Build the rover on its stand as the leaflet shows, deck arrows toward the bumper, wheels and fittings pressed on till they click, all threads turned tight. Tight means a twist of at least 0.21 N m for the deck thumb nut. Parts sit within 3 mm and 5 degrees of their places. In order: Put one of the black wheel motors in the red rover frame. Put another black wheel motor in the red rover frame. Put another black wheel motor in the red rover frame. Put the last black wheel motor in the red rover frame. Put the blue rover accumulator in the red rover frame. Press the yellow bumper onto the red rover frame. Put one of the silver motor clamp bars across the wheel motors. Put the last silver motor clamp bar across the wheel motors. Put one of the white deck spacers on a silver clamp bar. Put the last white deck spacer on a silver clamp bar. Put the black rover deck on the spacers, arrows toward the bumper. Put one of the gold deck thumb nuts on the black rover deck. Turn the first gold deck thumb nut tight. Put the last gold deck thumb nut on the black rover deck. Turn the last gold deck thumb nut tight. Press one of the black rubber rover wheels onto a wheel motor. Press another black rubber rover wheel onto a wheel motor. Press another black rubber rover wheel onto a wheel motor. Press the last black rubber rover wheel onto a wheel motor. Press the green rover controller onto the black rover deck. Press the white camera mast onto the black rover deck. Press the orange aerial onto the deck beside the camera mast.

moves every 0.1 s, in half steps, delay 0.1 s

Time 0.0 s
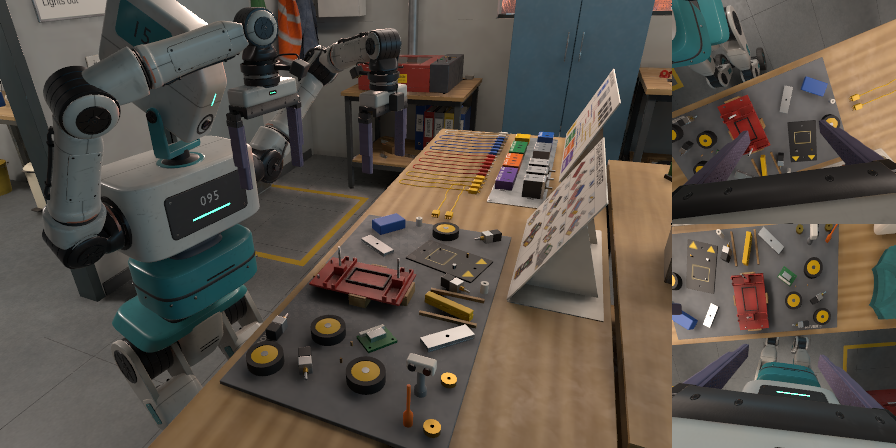C528 R467585464500600500438500421128e406537425 L525601518500600500561500579128e488553581

hold
R500496500 L500496500
R500482500e500482500 L500482500e500482500
R500466500e500464500 L500466500e500464500
R500454500e500456500 L500454500e500456500
R500448500e502458504 L500448500e498454496
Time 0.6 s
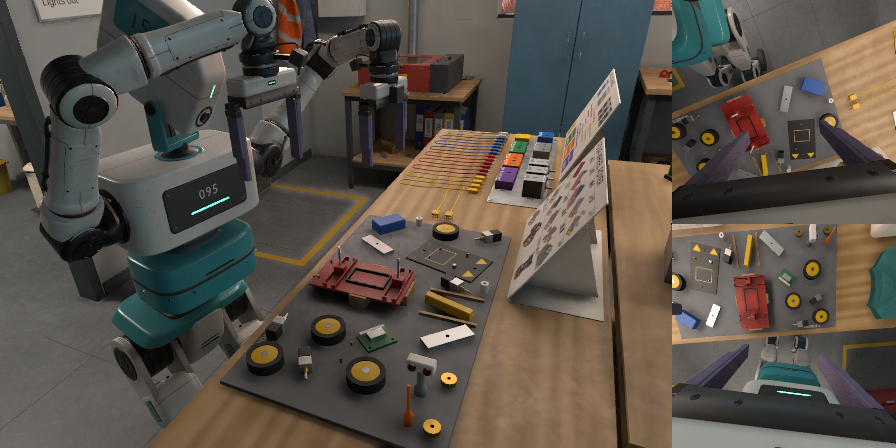C528 R467578464500600500438500421128e406531425 L525594518500600500561500579128e488546581

R500452500e502458504 L500450500e498456496
R500460500e500460500 L500460500e500460500
R500462500e499460498 L500462500e501462502
R500460500e500460500 L500462500e500460500
R500464500e499460498 L500464500e501462502
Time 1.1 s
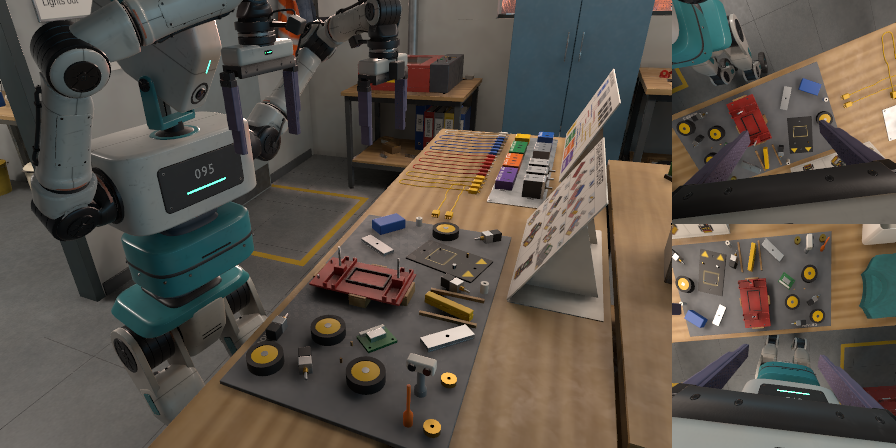C528 R467566464500600500438500421128e406520426 L525582518500600500561500579128e488535580

R500476500e498462495 L500476500e502466504
Le502484504
L500500500
hold
hold
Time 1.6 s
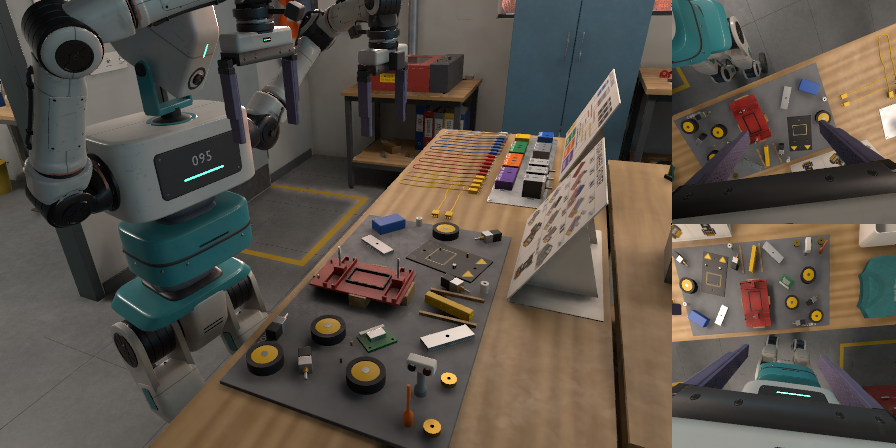C528 R467563464500600500438500421128e406515425 L526579518500600500561500579128e488531581

hold
B500500501
B500500505
B499500512
B498500520
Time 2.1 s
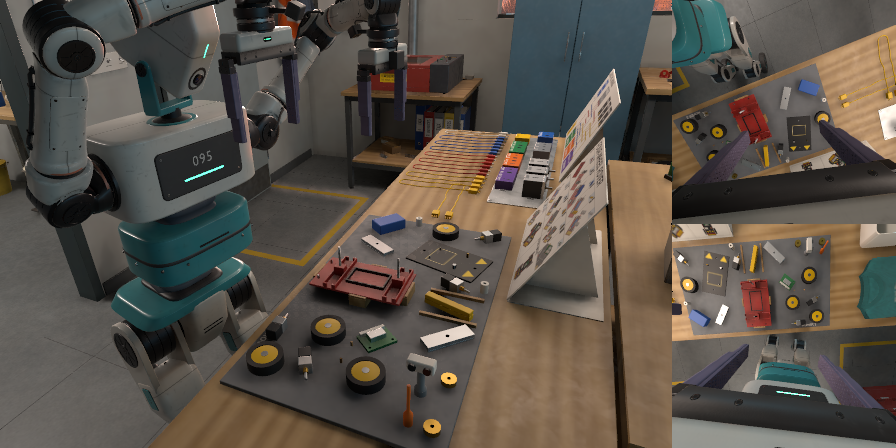C528 R468563465500600500440500420128e407515425 L525579520500600500560500580128e487531582

B498500527
B498500535
R501500502 L501500502 B497500542
B496500548
B496500554
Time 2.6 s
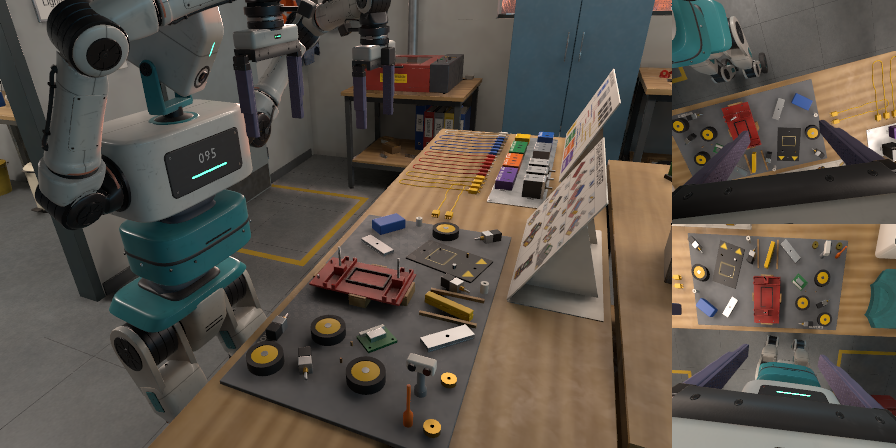C528 R471563476500600500452500412128e416515428 L520579539500600500548500588128e473531595

B496500560
L500500500 B495499565
B494499569
B494500573
B495500576
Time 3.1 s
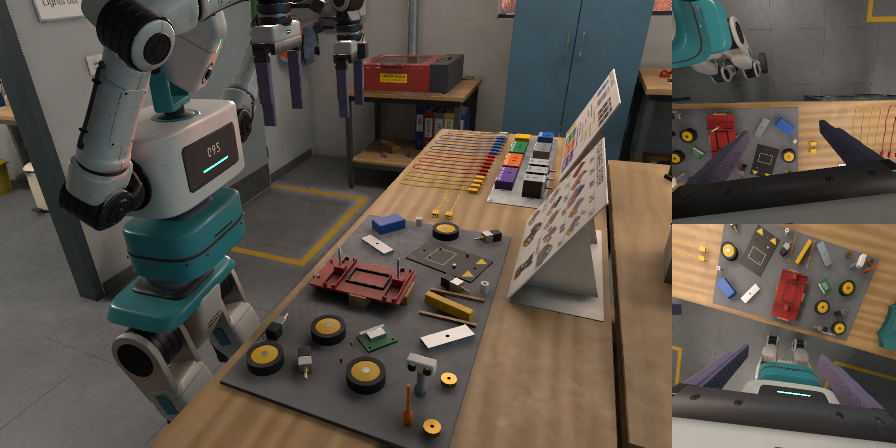C528 R472563496500600500475500403128e432515436 L503579569500600500525500597128e444531612

R502500502 L500500502 B495500578
B494499580
B494499582
B494499583
B494500582
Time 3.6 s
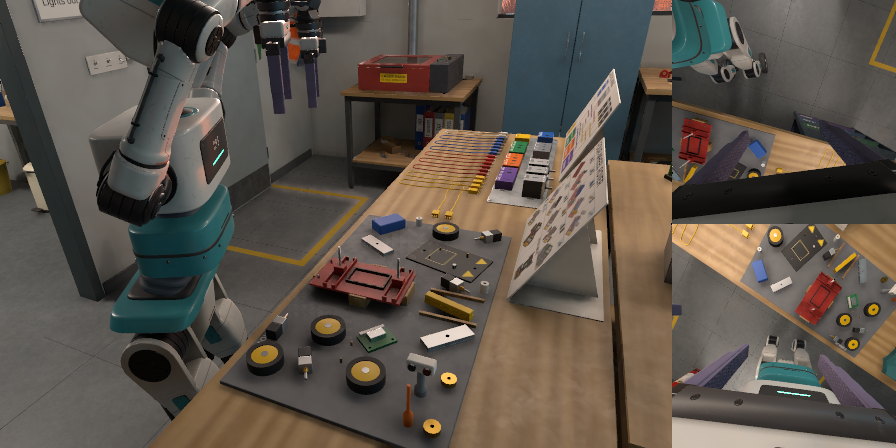C528 R467563520500600500506500400128e447515450 L474579599500600500494500600128e405531621

B494500581
B494500580
B494500577
B494499574
B495499570
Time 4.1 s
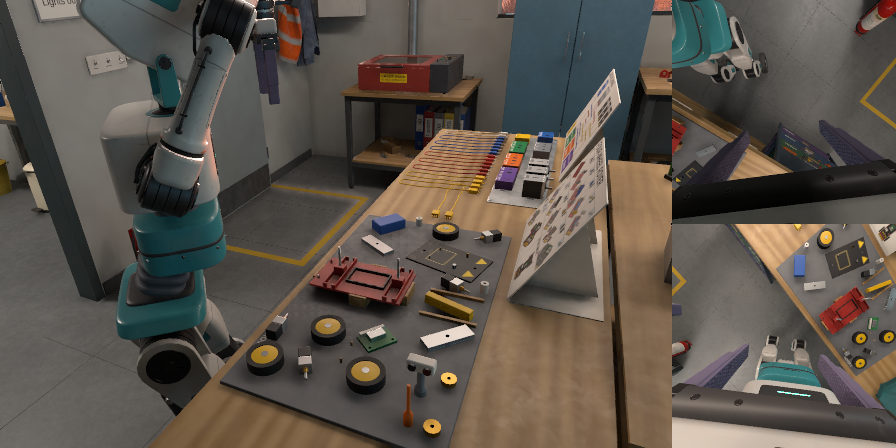C528 R455563541500600500536500407128e457515468 L439579619500600500464500593128e366531619

B495500566
R501500498 B496500561
L500500500 B496500555
B496500549
B497500543
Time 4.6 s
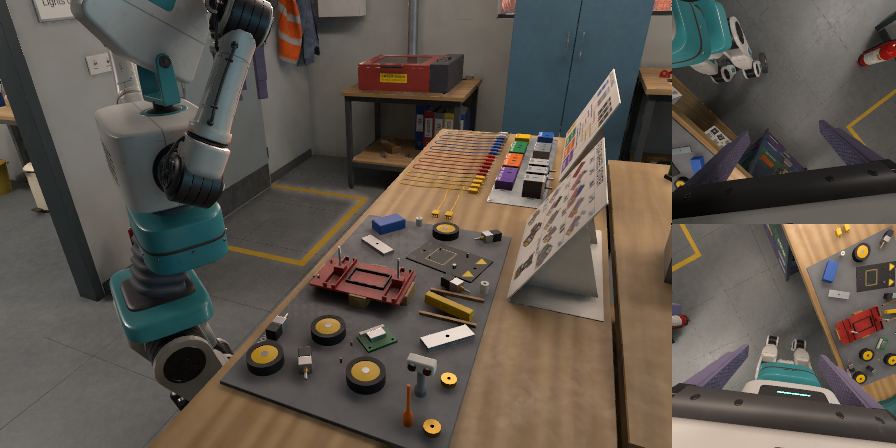C528 R443563553500600500556500417128e461515483 L409579625500600500444500583128e338531609

B498500537
L503500500 B498500530
B498500522
B499500514
R502500499 L502500499 B499500506
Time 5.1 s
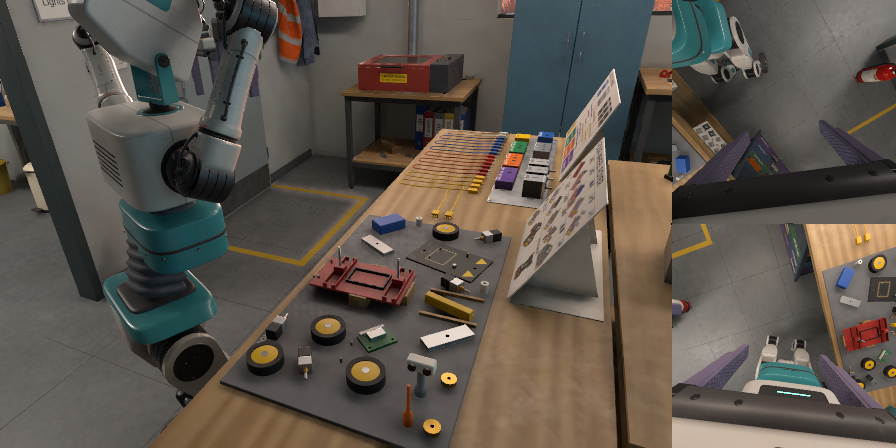C528 R436563558500600500564500423128e461515490 L395579626500600500436500577128e326531603

B500500499
B502500490
B505500481
B507500473
R503500500 L504500502 B508499465
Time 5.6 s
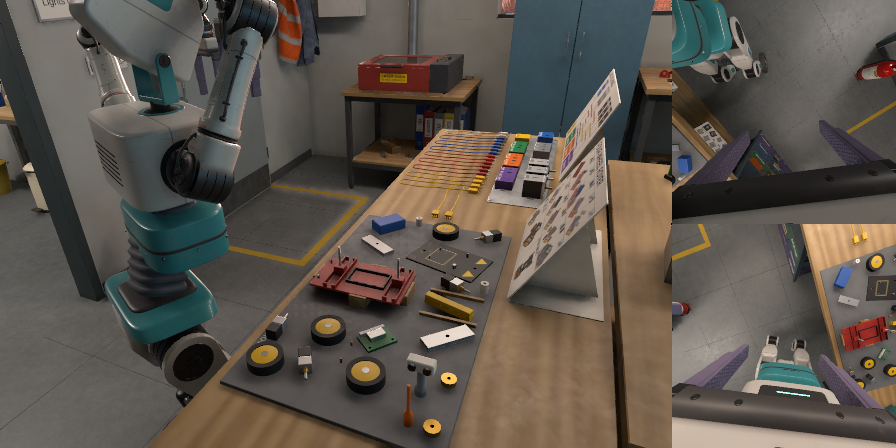C528 R440563557500600500560500420128e462515487 L403579627500600500440500580128e333531607

R502500499 L503500500 B510499457
B511499449
B513500443
B514500437
B516499432
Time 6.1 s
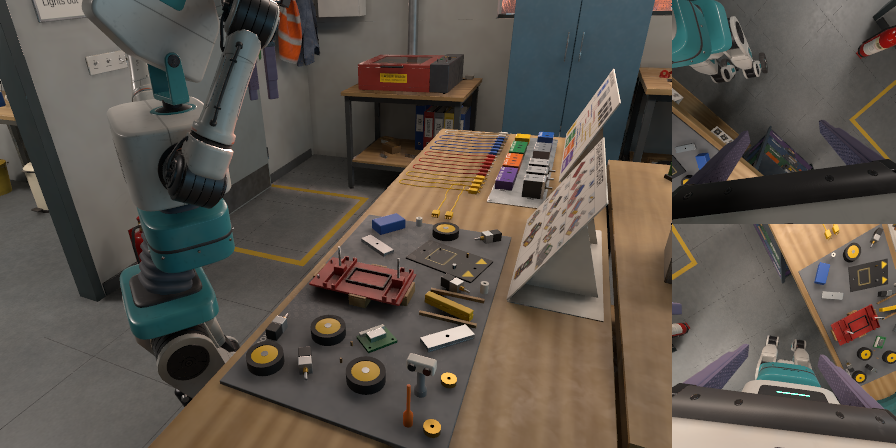C528 R456563548500600500543500410128e463515476 L434579625500600500457500590128e361530619

R501500498 L503500500 B517498427
B517499424
L501500498 B517499422
B518499420
B519498419
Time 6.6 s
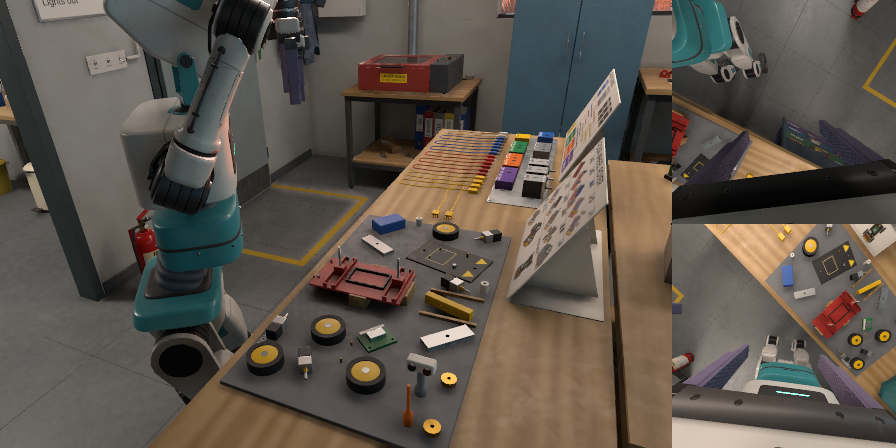C528 R475563531500600500515500401128e461515459 L476579611500600500485500599128e405530626

B519498419
B518499421
B517499424
B516499427
B516499430
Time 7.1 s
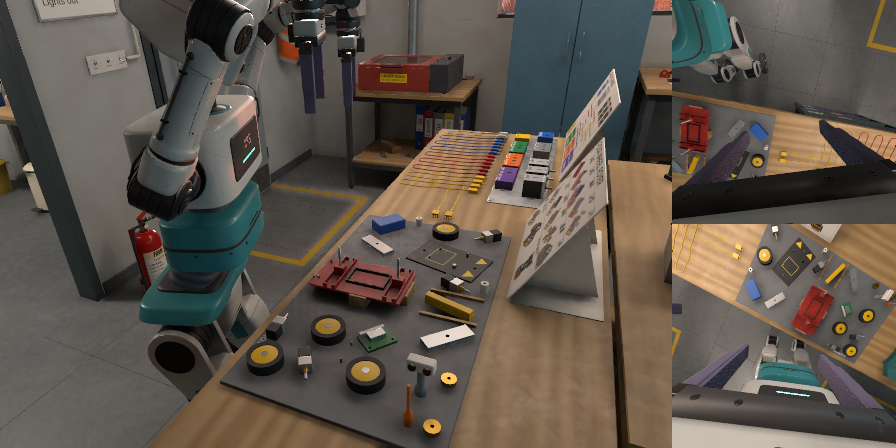C528 R489563508500600500485500401128e455515444 L513579584500600500515500599128e450530620

B515499435
B513499442
B512499448
B510500455
B508500462
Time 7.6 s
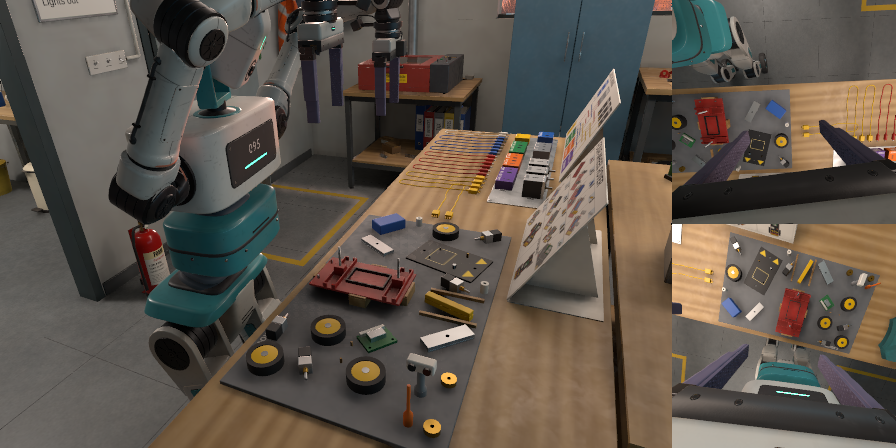C528 R494563490500600500464500407128e447515435 L534579558500600500536500593128e481530607

R500500502 L498500502 B507500471
B505500479
B503500488
L498500502
R498500502
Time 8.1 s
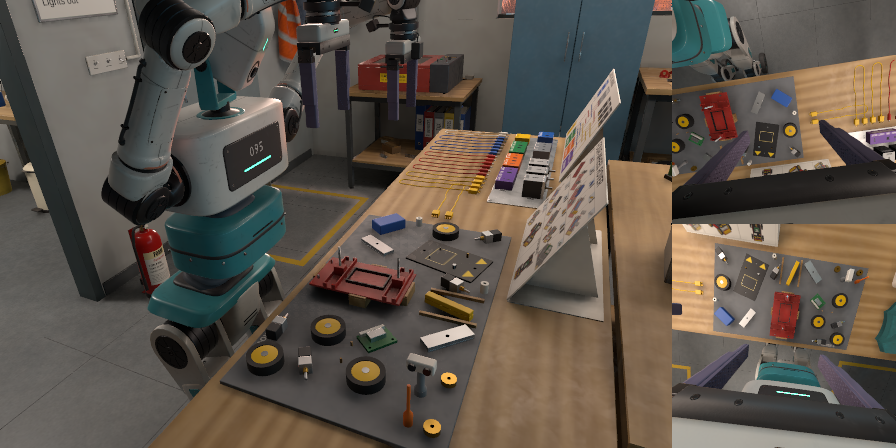C528 R495563484500600500458500409128e444515432 L540579550500600500542500591128e490530602

L500500502
hold
hold
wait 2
E497502
E486512
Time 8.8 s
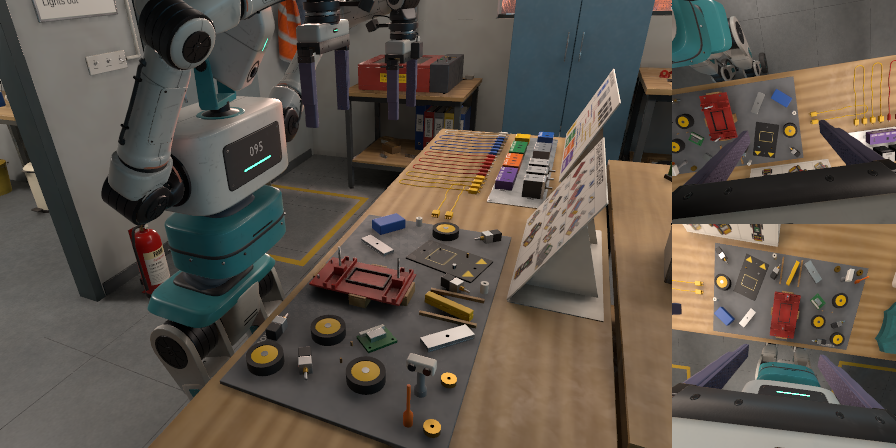C528 R495563484500600500458500409128e444515433 L540579550500600500542500591128e489530603

E475522
E473523
hold
hold
hold
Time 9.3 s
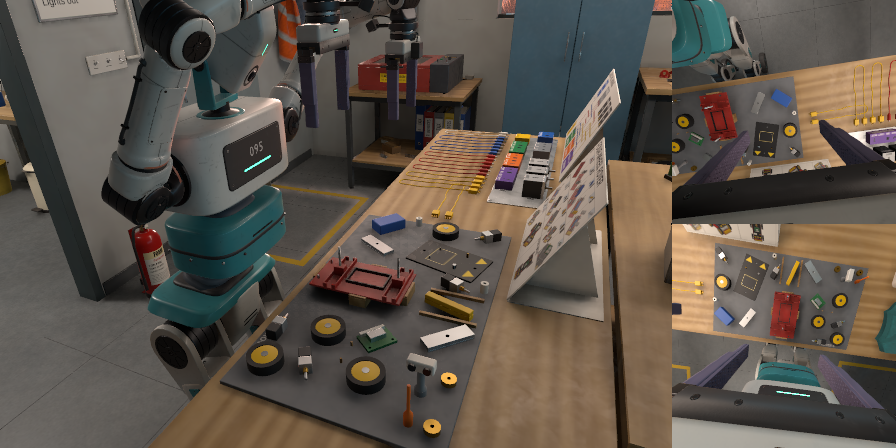C528 R495563484500600500458500409128e444515433 L540579550500600500542500591128e489530603

hold
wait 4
L501500502
L501500508498498501500
L500502515497494499500
L500502519497492499500e487506513
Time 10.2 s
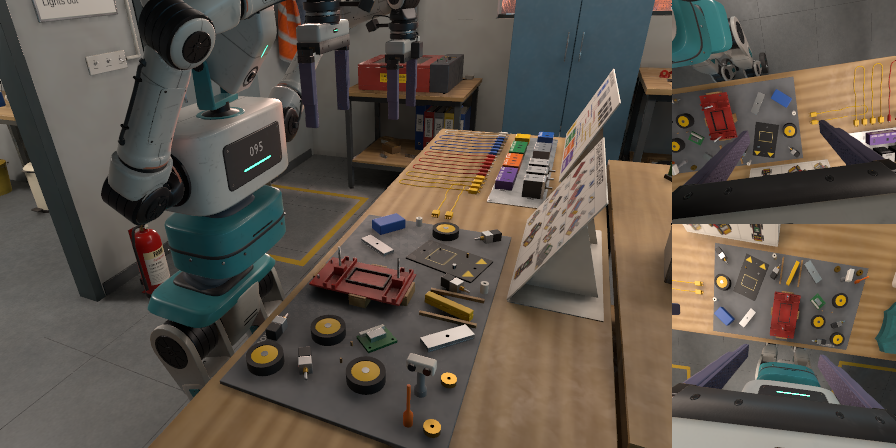C528 R495563484500600500458500409128e444515433 L540579552501600499540501592128e489532604

L498502521496492499500e484506516
L500504525496490499500e483510520
L499506530494488500500e482514523
L498508532494486500500e481520525
L496512535492486501500e479524528
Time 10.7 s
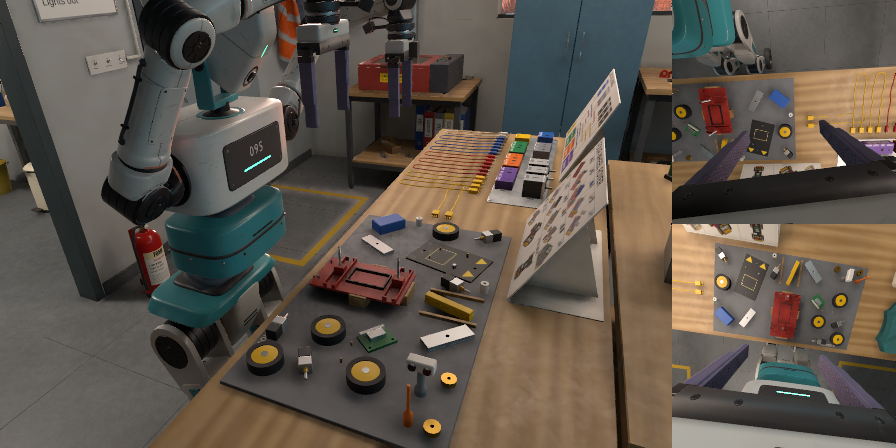C528 R495563484500600500458500409128e444515433 L540580559502600494530506595128e484535610

L496516535492486501500e480526530
L496518533490486501500e481530531
L493524532489486504500e481534531
L493528530489488504500e483540531
L493530523487488504500e486544530
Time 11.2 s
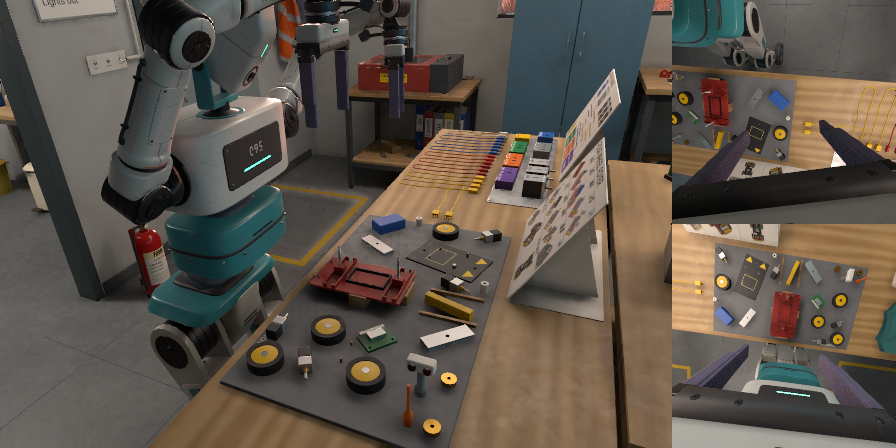C528 R495563484500600500458500409128e444515432 L538586568501599483518516597128e478545619

L493534517487488504500e488546527
L493538511487490506500e493552525
L493540504485494507500e498552521
L494542496485496507500e504552518
L493542485486498509500e511552513
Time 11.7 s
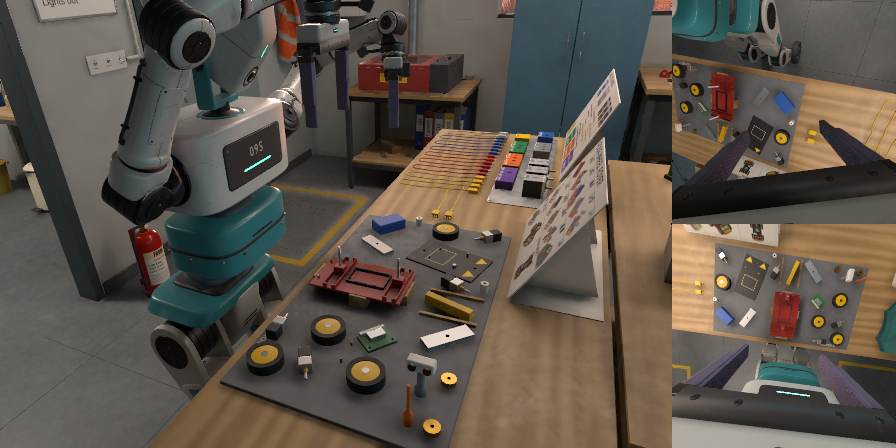C528 R495563484500600500458500409128e444515432 L536597570498595469509531595128e476559626

L494540475486500509500e514558512
L496538468487502506500e521558508
L494536462490506507500e528552502
L494534454492508507500e534544495
L494530449493510504500e537540492
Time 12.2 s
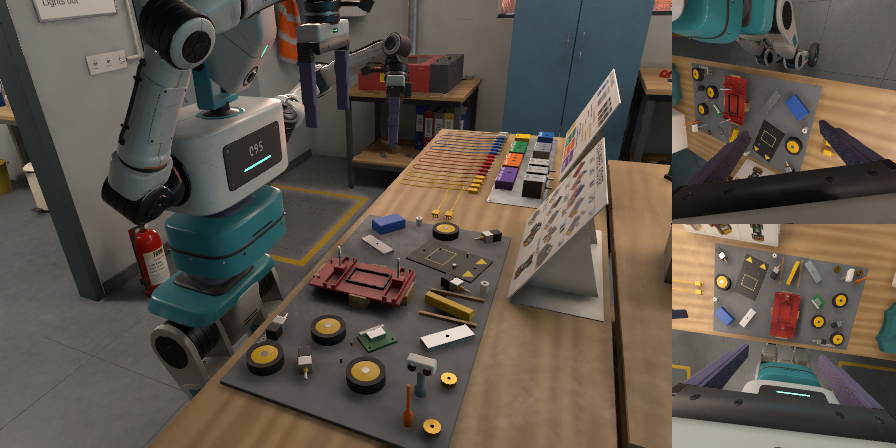C528 R495563484500600500458500409128e444515433 L535607561490590458509542590128e483574627

L493524446495512504500e539536492
L491520446497514503500e542526487
L489518447501514502500e543518484
L489514447503514501500
L488510449504516499500
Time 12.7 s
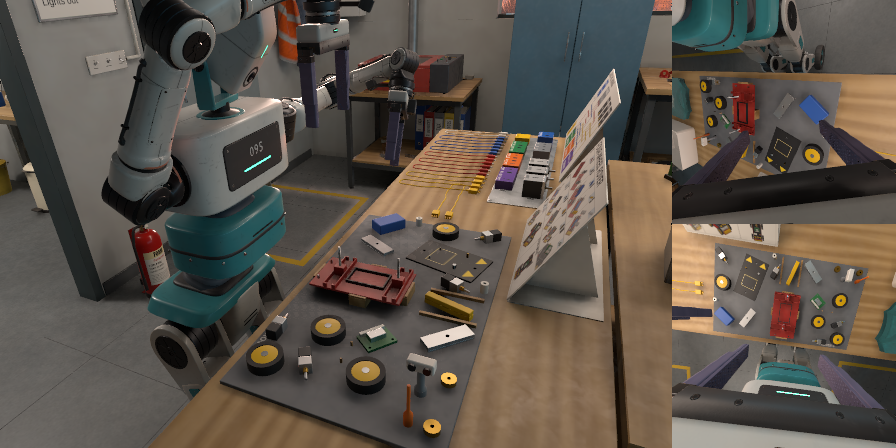C528 R495563484500600500458500409128e444515433 L532613546482589459519544588128e495580622

L488508456505514496500e540502475
Re501496497 L489506459507514496500e535484478
L490506463511514494500e531476478
L492504467514514491500e533470473
L491502471514512491500e529466474
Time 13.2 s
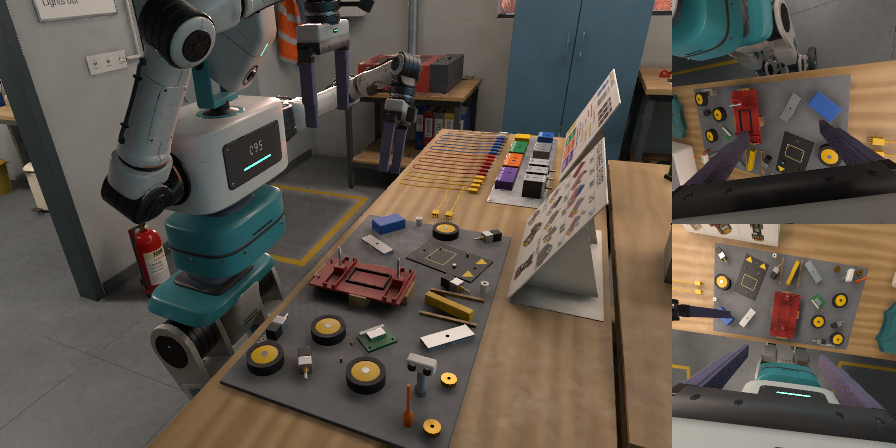C528 R495563484500600500458500409128e444515432 L530615535482593469533535588128e505577616

L494500481514508491500e522468478
L496500489514506491500e519468479
L498500494514506491500e512464484
L499500498514506491500
L500498500514504491500e506468487
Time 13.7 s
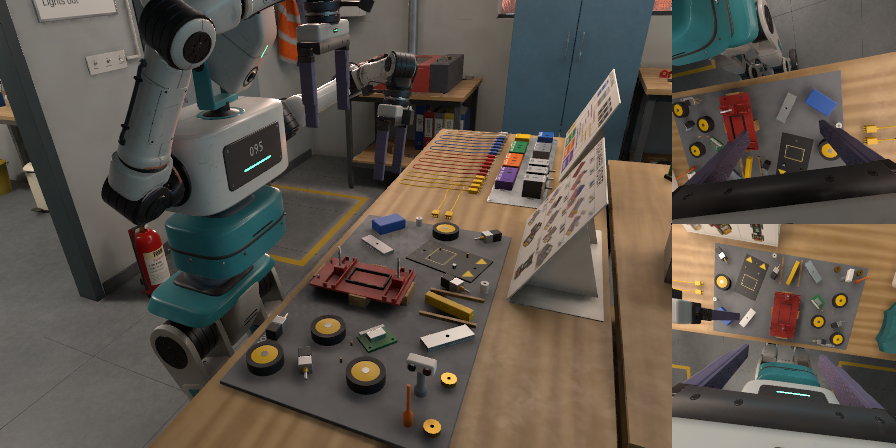C528 R495563484500600500458500409128e444515433 L529615532488598484541520589128e510568610

L501498504512502492500e501464489
L504496505511500490500
L502498508511500490500e499472490
L502498508510500493500e496472493
L504496507508500493500e496476493
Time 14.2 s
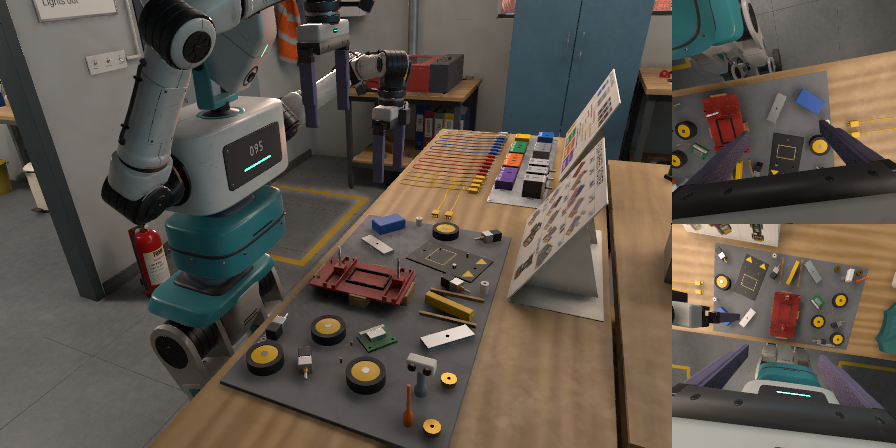C528 R495563484500600500458500409128e444515432 L529614534496600495543506590128e510560608

L504496507507500496500e496480495
L502498508505498496500e496484495
L502498506505498496500e497488497
Le497492499
L501500502
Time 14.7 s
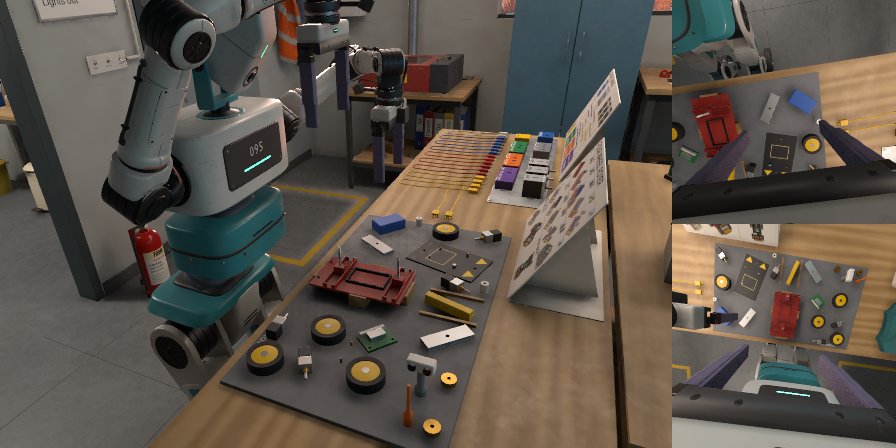C528 R495563484500600500458500409128e444515433 L530613535500600500542500591128e509556607

hold
hold
hold
R497506490
R496508489
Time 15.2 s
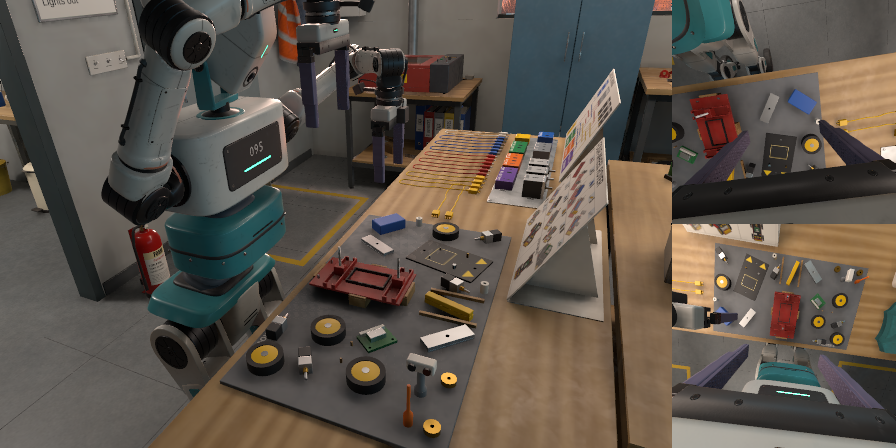C528 R495563484500600500458500409128e444515432 L530613535500600500542500591128e509556607

R498504492
hold
hold
R512504477
R520512450
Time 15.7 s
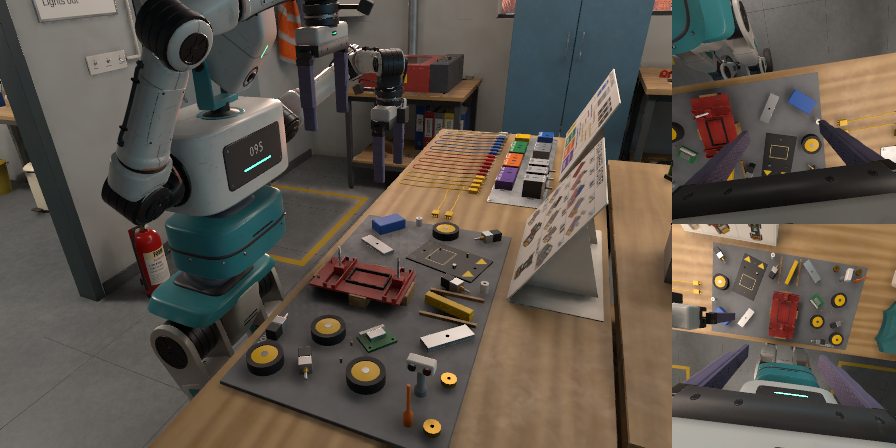C528 R495564481500600500458500409128e444516429 L530613535500600500542500591128e509556607

R518526425e493510446
R507538410e482512430
R486548404e467516418
R470556407e455522413
R461558410e450526415
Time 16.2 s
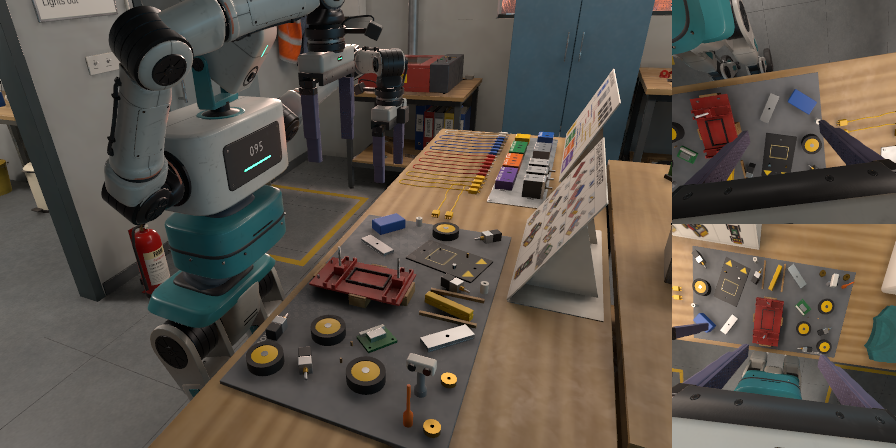C528 R495575457500600500458500409128e438520410 L530614535500600500542500591128e509556607

R455560412e447530418
R455560412e444536423
R455560412e443542428
R455560412e441546433
R455560412e441552439
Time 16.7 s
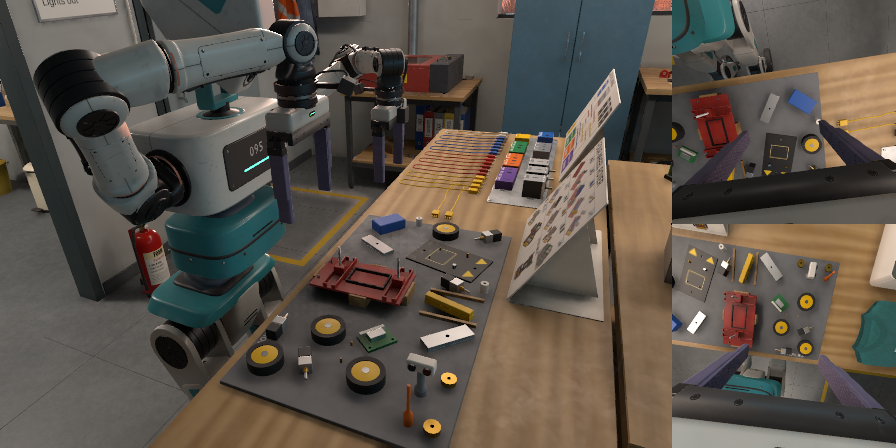C528 R483592433501600501458501409128e422531388 L530613535500600500542500591128e509556607

R455560412e438558444 L500500500
R457560411e438562451
R459556417e438564457
R461552424e443562466
R470542438e453550477
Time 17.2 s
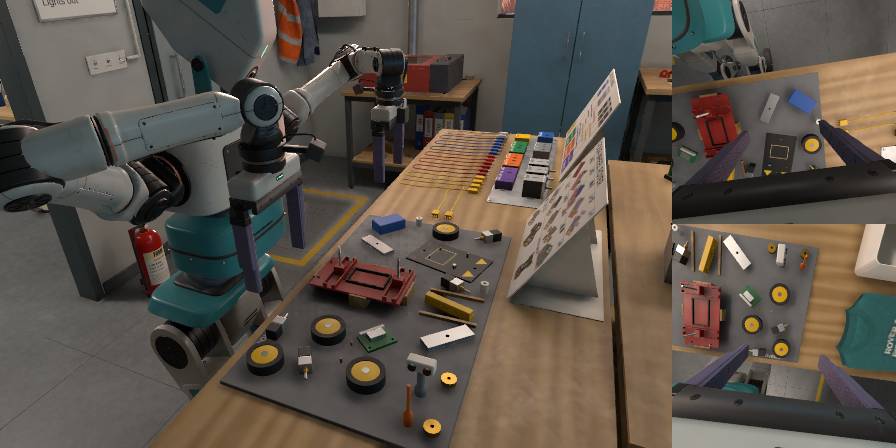C528 R471608409500600501458501409128e404549375 L530613535500600500542500591128e509556607

R477532453
R486520471
R493510483
R496504493
hold
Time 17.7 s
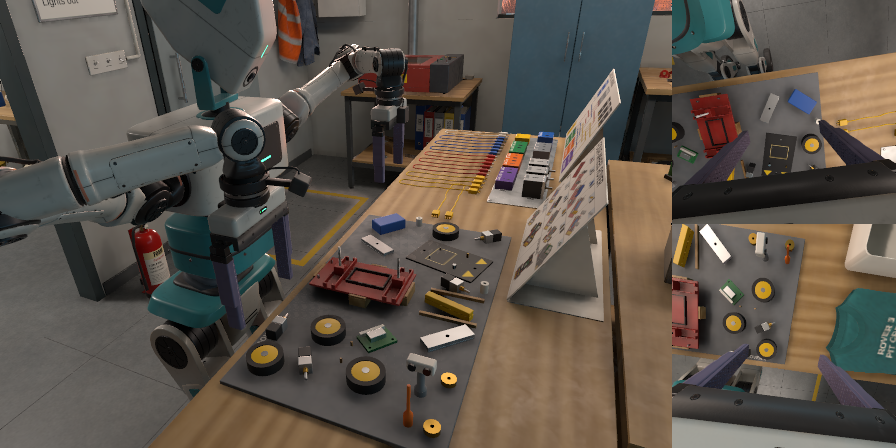C528 R467613402500600500458500409128e399555372 L530613535500600500542500591128e509556607

hold
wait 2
E494506
E480518
E468529
E469527
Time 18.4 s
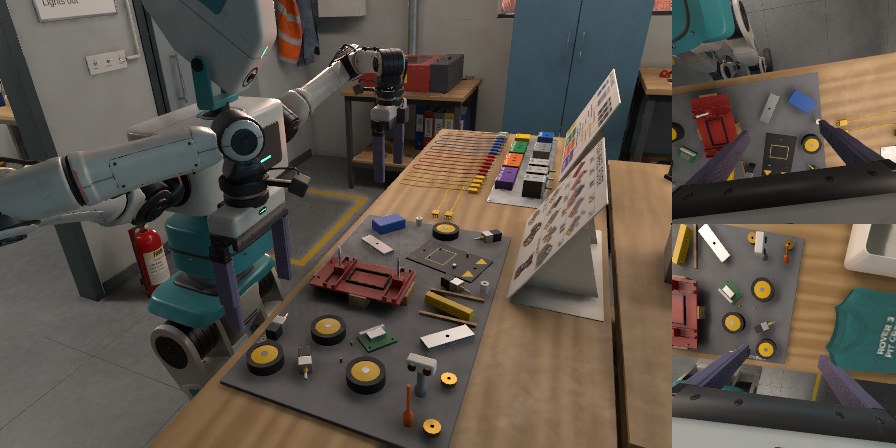C528 R467613402500600500458500409128e399555372 L530613535500600500542500591128e509556607

hold
hold
hold
hold
hold
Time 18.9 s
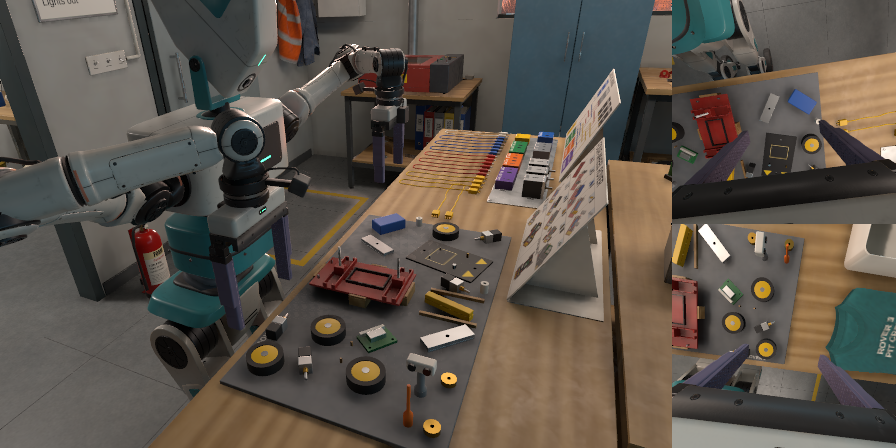C528 R467613402500600500458500409128e399555372 L530613535500600500542500591128e509556607

hold
L504502498500500500460
L521512499500494500460
L543522497500488500460
L565534493500480500500
L584544491499476498460
L598550491501472497460
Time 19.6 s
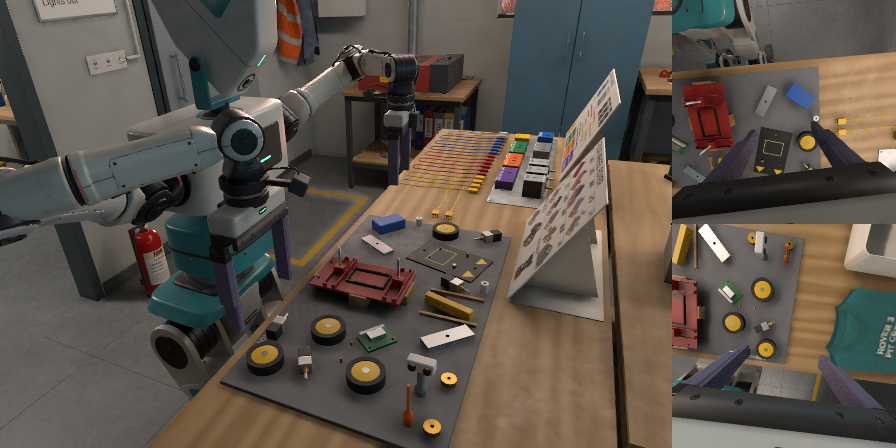C528 R467613402500600500458500409128e399555372 L541619534499600500532500595078e513556602

L604554490501470497478
L606556489499470498500
L606556489499470498500
L606554489499470498500
L606554489499468498500
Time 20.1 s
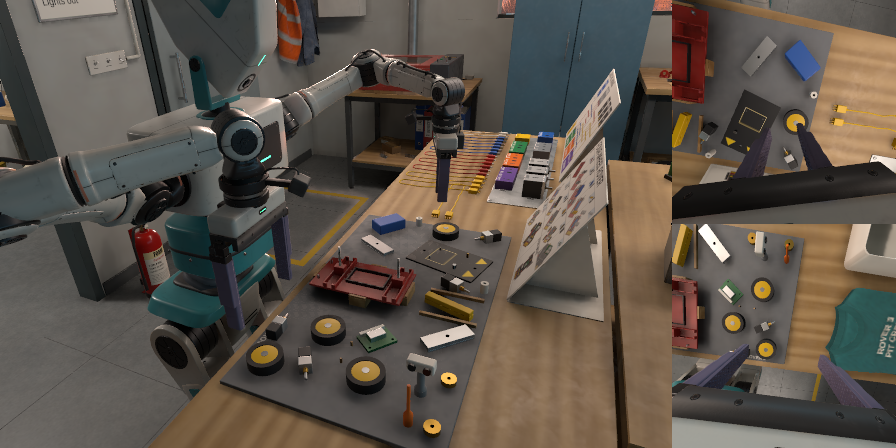C528 R467613402500600500458500409128e399555372 L569634532499600500504500600047e524559588

L606554489500468496500
L601552489500472496500
L585550488499476498500
L565548491499482498500
L538540495500490496500e511520464
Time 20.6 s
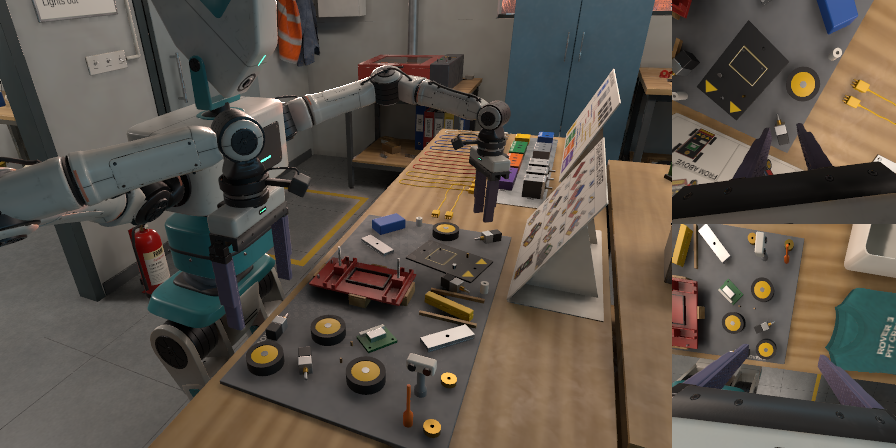C528 R467613402500600500458500409128e399555372 L595649530499600500478500598047e534570568

L514530498500496496500
L504514498
R500500500 L500506500
L500500500
hold
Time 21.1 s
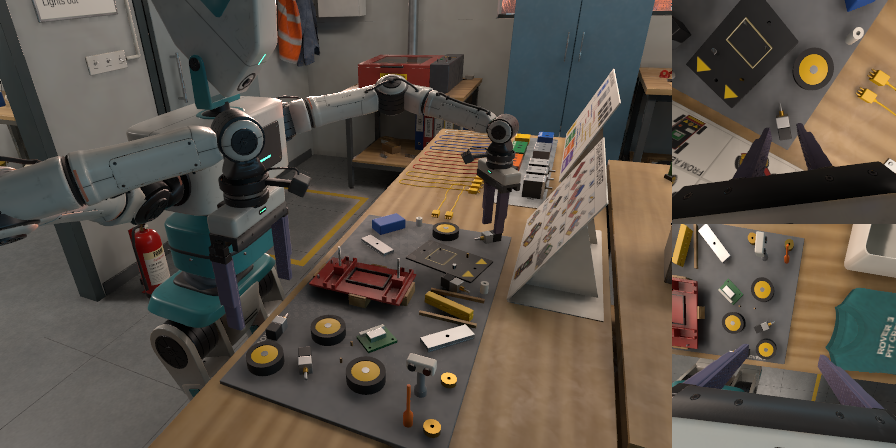C528 R467613402500600500458500409128e399555372 L598654529500600500475500597047e534571567

hold
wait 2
L502520499
L502536499
L501532497
L500518500
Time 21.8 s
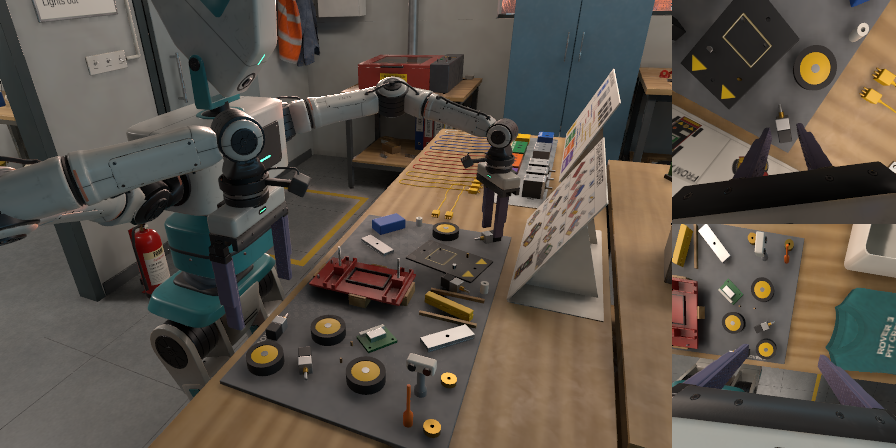C528 R467613402500600500458500409128e399555372 L598659529500600500475500597047e535574566

hold
hold
hold
L500500500501500502460
L500500500501500502460
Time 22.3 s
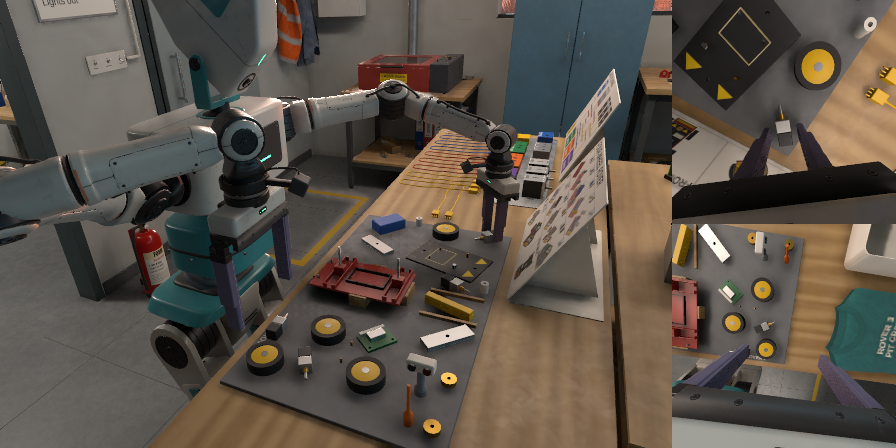C528 R467613402500600500458500409128e399555372 L598660529500600500475500597047e535574565

L500502500498500501460
L500500500
L500500500500500500500
L500500500500500500472
hold
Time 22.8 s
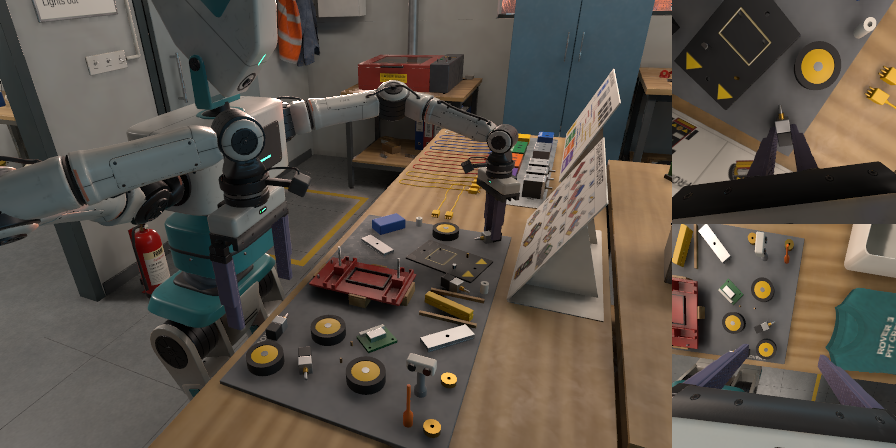C528 R467613402500600500458500409128e399555372 L598660529500600500475500597024e535575566

hold
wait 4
L500490500
L496480497500502500500
L478476491500514500500
L457478485500528500500
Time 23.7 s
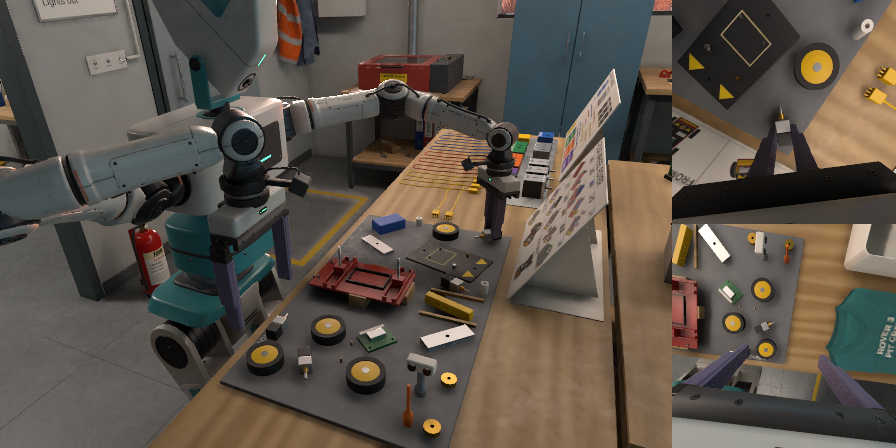C528 R467613402500600500458500409128e399555372 L597658529500600500477500597024e534573568

L435482476497544499500
L416486469495556503500e484472545
L408488464495560503500
L406488465496562502500
L406488465496562502500
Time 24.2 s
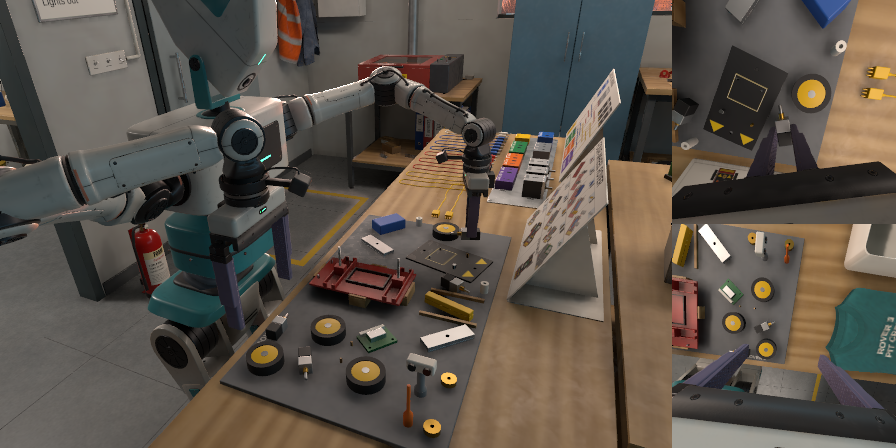C528 R467613402500600500458500409128e399555372 L577654521500600497524503597024e530566579

L406488465495562504500
L406488465496562506500e494490510
L405488468498562505500e496486500
L404488466498560505500e498490496
L404488466498560505500e502492490
